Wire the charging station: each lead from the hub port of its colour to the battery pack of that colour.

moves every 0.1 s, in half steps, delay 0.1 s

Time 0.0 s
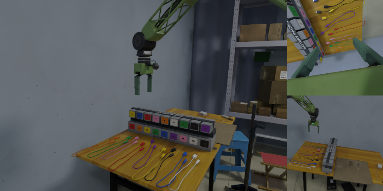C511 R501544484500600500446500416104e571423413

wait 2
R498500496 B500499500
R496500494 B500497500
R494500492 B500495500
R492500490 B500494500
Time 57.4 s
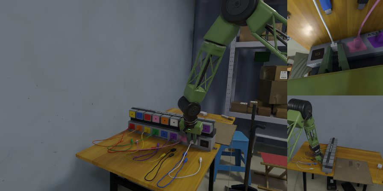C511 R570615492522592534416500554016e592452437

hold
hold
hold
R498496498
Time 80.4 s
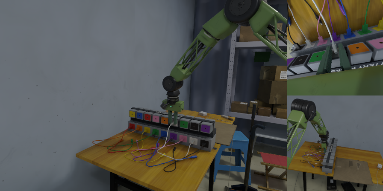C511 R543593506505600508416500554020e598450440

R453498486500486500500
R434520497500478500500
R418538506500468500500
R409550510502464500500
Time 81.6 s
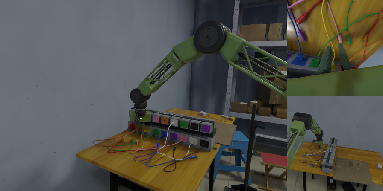C511 R494614509500599510400501492020e567484444

R492522502502494502500
R500512500
hold
hold
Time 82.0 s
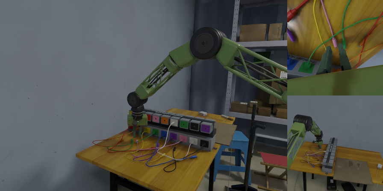C511 R492618509499599511401500488020e566486445

hold
R500516502500502500500
R500530502500506500500
R498534502
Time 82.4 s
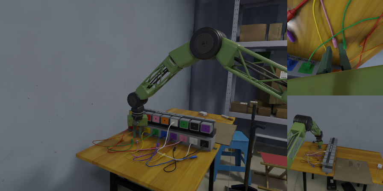C511 R492620510499599511401500489020e565488446

R500526500
R500516500
R500510500
hold
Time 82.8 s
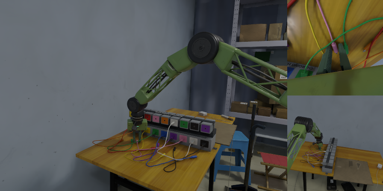C511 R492625510499599511400500491020e564491446

R500502500500500500480
hold
hold
R500502500
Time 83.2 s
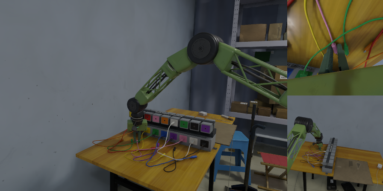C511 R492625510499599511400500491011e564491446

hold
hold
hold
hold
R500480500500504500500
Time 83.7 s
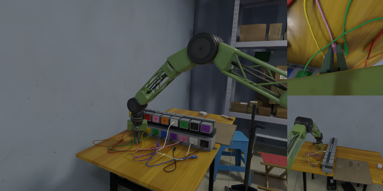C511 R492625510499599511400500491011e564491447

R502460500500508500500
R508446502500518500500
R516446507500526500500
R528444509500532500500
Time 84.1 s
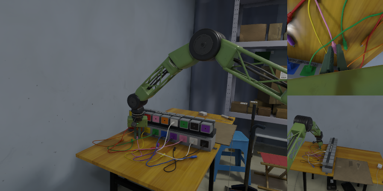C511 R493617510500599511400500501011e567485445

R537446512500534500500
R543452514500534500500
R547456516498534498500
R549456518498536498500
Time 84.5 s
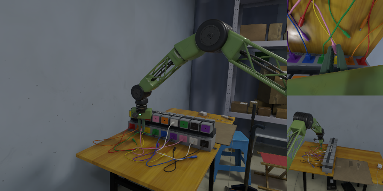C511 R502605513503599511403500526011e574476445

R549458518500534500500
R547464520500532500500
R545472524500528500500
R535486526500518500500
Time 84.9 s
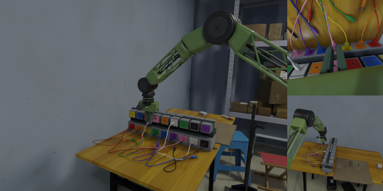C511 R512597517505599509413500550011e581470447

R523492521
R511500513
hold
hold
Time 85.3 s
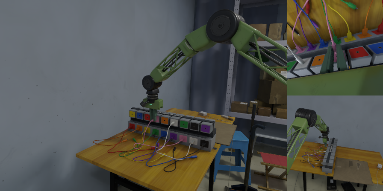C511 R517595521506599509416500554011e583469448

hold
hold
R502500504
R504500508
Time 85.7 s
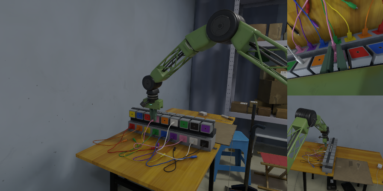C511 R517595521506599509416500554011e583469448

R506500510
R507498512
R509500514
R511500519
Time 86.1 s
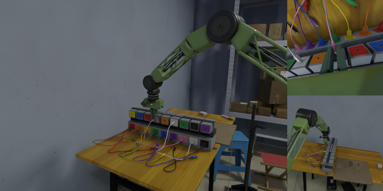C511 R518595523506599509416500554011e584470450

R511500519
R511500519
R507500514
hold
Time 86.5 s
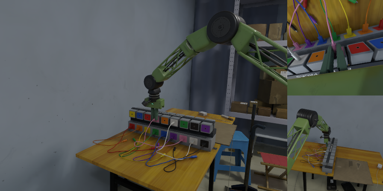C511 R519595524505600508416500554011e585470451

hold
R502500506
R498500500502500498510
R500500500
R502500502502500500500
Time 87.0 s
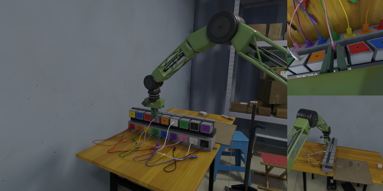C511 R519595524506599508416501554016e585470451

hold
R498498502
R490484492500500500500
R481470481
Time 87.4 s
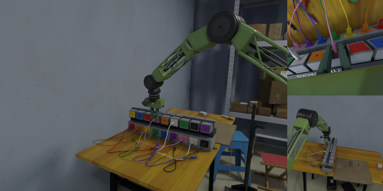C511 R518594524506599509416500554021e585469450

R461472474500502500500
R443488473498506500500
R431514479500510500500
R427534487500512500500
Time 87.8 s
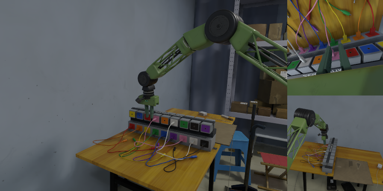C511 R507591518506599508418500558021e578472446

R424552488500512500500
R424564490500514500500
R424566490502514502500
R426568491502514500500
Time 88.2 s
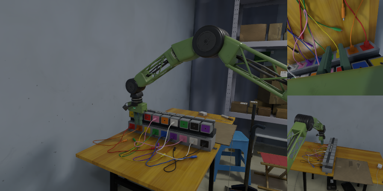C511 R490604516507599508425500566021e566489447

R436560491500512500500
R446552492500510502500
R464540496
R480528497500502500500
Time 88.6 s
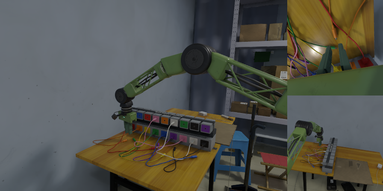C511 R478616515508599507430500571021e557503447

R492516500500502500500
hold
hold
hold
R500516500
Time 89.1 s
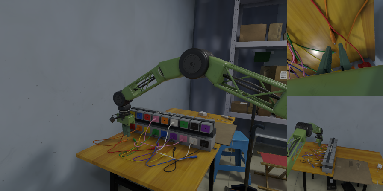C511 R477618515508599507431500572021e556505448

R500530500
R500534500
R500524498
R500516498
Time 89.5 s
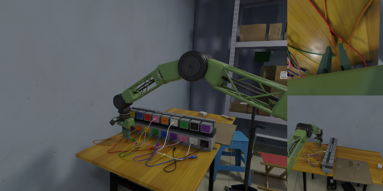C511 R477623515508599507430500572021e555509448

hold
R494502494
R489500487
R485502485
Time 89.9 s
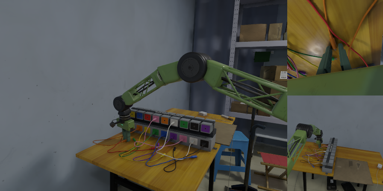C511 R476625514508599507430500572021e554509448

R487500487500500500479
R492502494
hold
hold
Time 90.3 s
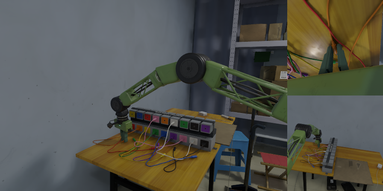C511 R474625511508599507430500572011e553510446

hold
R500480500
R502458500500498500500
R512442499500496500500
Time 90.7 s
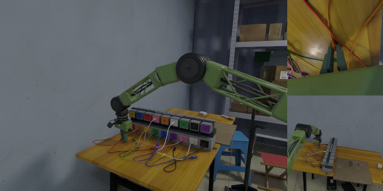C511 R474622511508599507430500572010e554508446

R526442499500494500500
R548444498500492500500
R564450495500492500500
R576452494500490500500
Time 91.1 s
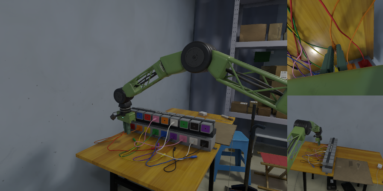C511 R482610511507599508427500568010e562492444

R582452494500490498500
R586452494498490498500
R586454494498490500500
R586456494500492500500
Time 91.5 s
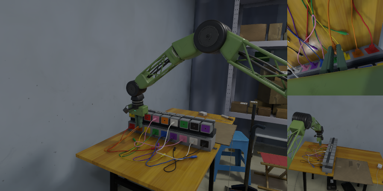C511 R500600509506599508422500562010e574473442

R584458496500492498500
R576476496500492498500
R568494497500492500500
R560510505498494500500
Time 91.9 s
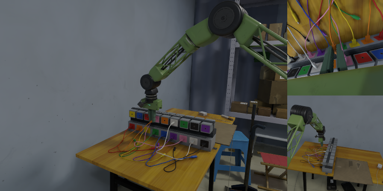C511 R518593508506599509418500557010e585461441

R551516514498494500500
R537512518
R525502519
R513500513
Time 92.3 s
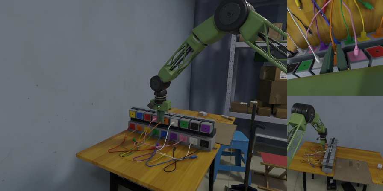C511 R528595511505600508416500554010e590459444

R504502504
hold
hold
R502500504
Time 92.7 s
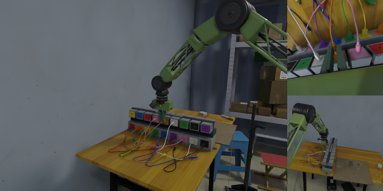C511 R529595512505599508416500554010e590459444

R504500506502500498500
R506500510
R508500510500500500500
R509500514
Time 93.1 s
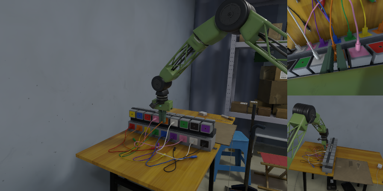C511 R530595514506599509416500554010e590460445

R511500519
R511500519
R509500516
hold
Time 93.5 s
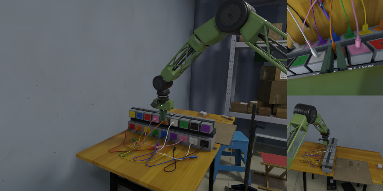C511 R531595516506600508416500554010e591460446

hold
R502500504
R498500500502500500510
R498500500
hold
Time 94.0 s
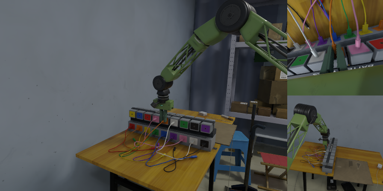C511 R531595516505599509416500554015e591460446

hold
R500496496
R497482488
R493468476
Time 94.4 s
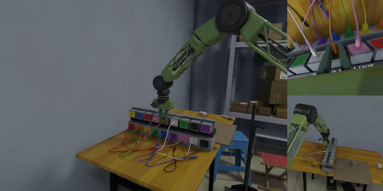C511 R531595515506599509416500554020e592459445

R498472462500496500500
R510482448500494500500
R531490435500492500500
R547498426500490500500
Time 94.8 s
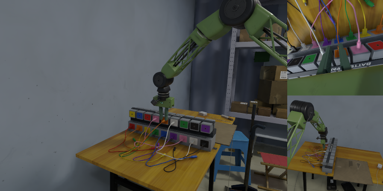C511 R532589506505599509414500552020e594451437

R549506432498488498500
R541516444498490498500
R534532458500492500500
R530546463500492500500
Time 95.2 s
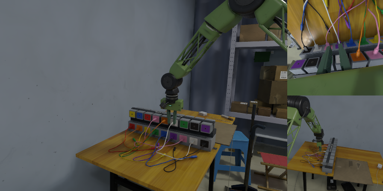C511 R542592492505599510410500545020e597445432

R526568465500490500500
R526582467500488500500
R523578471500488500500
R517568477500490498500
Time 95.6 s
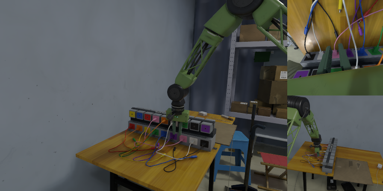C511 R548607484504599510407500537020e593449434

R509550486500494498500
R502536496498496500500
R502518500
R500506500500500500500
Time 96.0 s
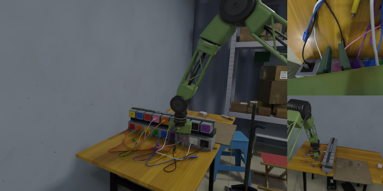C511 R549617482504599510406500533020e590454437

hold
hold
R500514502500502500500
R500526504
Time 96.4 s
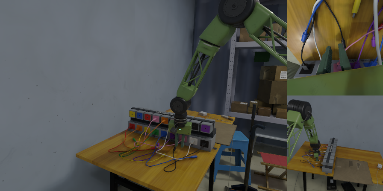C511 R549618482504599510406500533020e589455438

R490522510
R479506517
R475498521
R477502519
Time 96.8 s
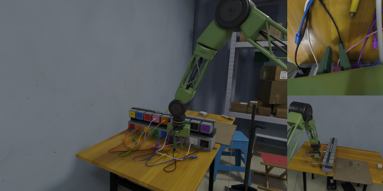C511 R546621485504599510406500534020e587458440

R487512511
R494522504
R500518500
R500508500
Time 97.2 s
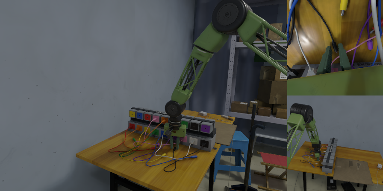C511 R544624487504599510406500534020e585462441

hold
R500502500500500500480
hold
R500502500
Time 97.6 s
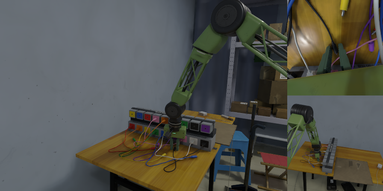C511 R544625487504599510406500534016e585462441

hold
hold
hold
hold
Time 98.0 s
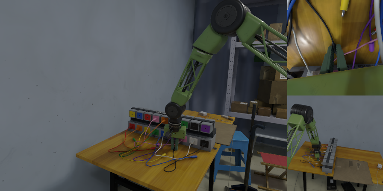C511 R544625487504599510406500534010e585462441

hold
R495494484500502500500
R489486469
R489466471502504500500
R495452484500508500500
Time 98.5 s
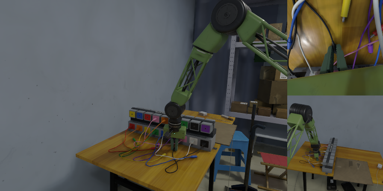C511 R542623483504599511406500535010e584459437

R502450490498508500500
R510456498500508500500
R536450506500512500500
R560440509500514500500
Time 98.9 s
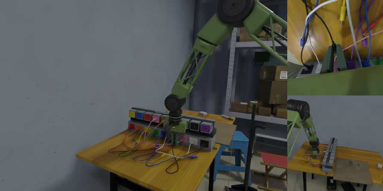C511 R544612481505599511409500541010e591451433

R574434509500514500500
R570440511500516498500
R563452517500514498500
R553466520500510500500
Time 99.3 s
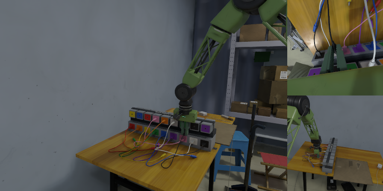C511 R559599484506599510414500551010e604440431

R539482522
R525496521
R511500513
hold
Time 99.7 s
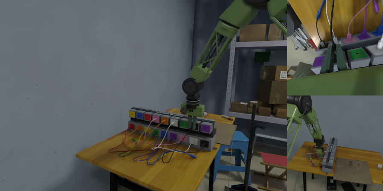C511 R567595488506599510416500554010e609438433

hold
hold
hold
hold
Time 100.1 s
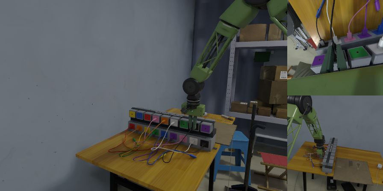C511 R567595488506599510416500554010e609438433

hold
R502500504
R506500508
R508502510
R507500512
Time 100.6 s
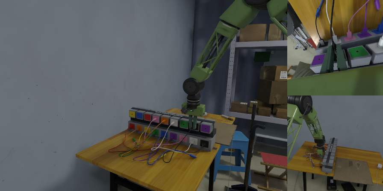C511 R568595489506599510416500554010e610438434

R509500514
R511500517
R511500517
R511500517
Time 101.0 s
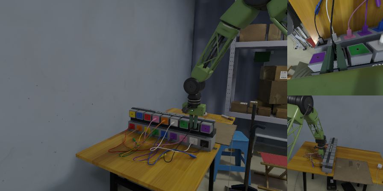C511 R569595491505599509416500554010e611438435

R507500514
hold
hold
hold
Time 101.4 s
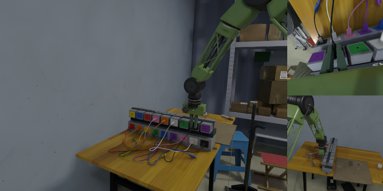C511 R569595492505599509416500554010e611439435

hold
hold
R504500506
R500500500502500498510
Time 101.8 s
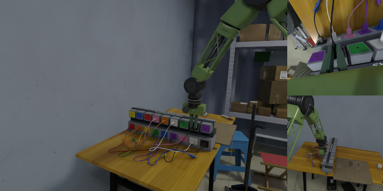C511 R569595492506599509416500554010e611439435

hold
hold
hold
R498498498
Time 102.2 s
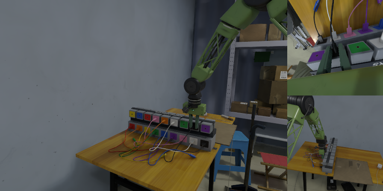C511 R570595492506599510416500554020e611439435

R495482486500500502500
R491466474500502502500
R490468461498514502500
R488486453498524502500
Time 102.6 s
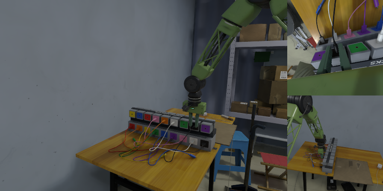C511 R568590488505599509417499556020e612435430

R490502451498532504500
R492512454498536506500
R492526460496536504500
R492534464496534504500
